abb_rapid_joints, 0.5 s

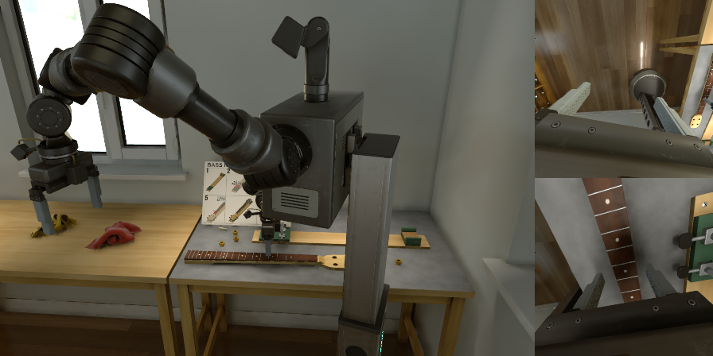R joints 57 34 -110 119 -68 -42 -27, 288 -221 871, 0 0 -100, 31 -95 0, 70. L joints -17 133 18 111 -69 36 132, 418 477 1332, 0 0 -100, 0 -100 0, 110. Torso joints 925. Base. Camera -229 969 1692, 37 -85 -38, -92 -39 -2
T_ROB_R: MoveAbsJ [57.2,33.8,-110.0,118.9,-67.8,-42.2,-26.7], vmax, fine, tool0;
T_ROB_R: g_MoveTo 70.0;
T_ROB_L: MoveAbsJ [-17.4,132.7,18.5,111.2,-69.1,35.5,131.7], vmax, fine, tool0;
T_ROB_L: g_MoveTo 110.0;
Set_torso [925.3];
Set_base [0.0,0.0,0.0];

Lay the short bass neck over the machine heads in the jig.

T_ROB_R: MoveAbsJ [56.8,34.1,-109.9,118.4,-66.9,-42.4,-27.8], vmax, fine, tool0;
T_ROB_L: MoveAbsJ [-17.4,132.7,18.5,111.3,-69.0,35.5,131.8], vmax, fine, tool0;
Set_base [-0.2,0.0,0.0];
